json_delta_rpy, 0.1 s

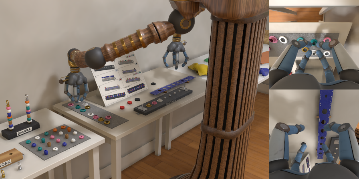R 495 -451 138, 0 0 -100, -62 79 0, 96, tips 0 -58 179, 58 0 178, 0 58 178, -58 0 178. L 740 323 65, -1 -1 -100, 78 62 -1, 30, tips 0 25 179, 25 0 179, 0 -25 179, -25 0 179. Base. Camera -725 1727 942, 55 -75 -38, -81 -59 1

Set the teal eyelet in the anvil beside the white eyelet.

{"right": {"position": {"x": -0.4, "y": 0.1, "z": 0.2}}, "left": {"position": {"x": 0.0, "y": -0.1, "z": -0.8}}}
